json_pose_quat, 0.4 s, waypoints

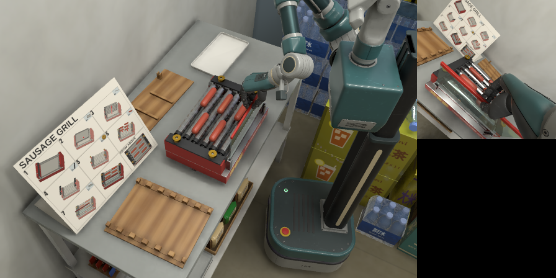R 357 60 233, 4 -3 -100, 98 -18 5, 2, tips 15 37 124, 21 55 126, 4 53 124, -13 50 122, -28 52 109. Base. Camera 382 955 1196, 8 -61 -79, -99 -13 1
{"arm": {"position": [0.357, 0.060, 0.233], "rotation": [0.026, 0.768, 0.640, 0.007], "gripper": 0.002, "thumb": [0.015, 0.037, 0.124], "index": [0.021, 0.055, 0.126], "middle": [0.004, 0.053, 0.124], "ring": [-0.013, 0.050, 0.122], "little": [-0.028, 0.052, 0.109]}, "base": [0.000, 0.000, 0.000]}

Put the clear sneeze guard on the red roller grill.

{"arm": {"position": [0.357, 0.058, 0.229], "rotation": [0.023, 0.768, 0.640, 0.003], "gripper": 0.000, "thumb": [0.014, 0.053, 0.118], "index": [0.020, 0.044, 0.121], "middle": [0.005, 0.049, 0.122], "ring": [-0.013, 0.047, 0.121], "little": [-0.027, 0.052, 0.109]}}
